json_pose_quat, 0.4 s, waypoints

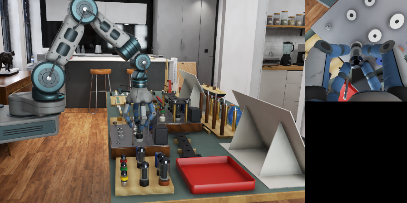R 456 -214 129, 0 0 -100, 97 -24 0, 40, tips 0 -29 157, 29 0 157, 0 30 157, -29 0 157. Base. Camera -113 -1197 470, 53 82 -21, 84 -54 2
{"arm": {"position": [0.456, -0.214, 0.129], "rotation": [0.000, 0.788, 0.615, -0.001], "gripper": 0.040, "thumb": [0.000, -0.029, 0.157], "index": [0.029, 0.000, 0.157], "middle": [0.000, 0.030, 0.157], "ring": [-0.029, 0.000, 0.157]}, "base": [0.000, 0.000, 0.000]}

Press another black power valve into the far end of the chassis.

{"arm": {"position": [0.451, -0.222, 0.192], "rotation": [0.001, 0.779, 0.627, -0.001], "gripper": 0.042, "thumb": [0.000, -0.031, 0.157], "index": [0.031, 0.000, 0.157], "middle": [0.000, 0.031, 0.157], "ring": [-0.031, 0.000, 0.157]}, "base": [0.000, 0.000, 0.001]}
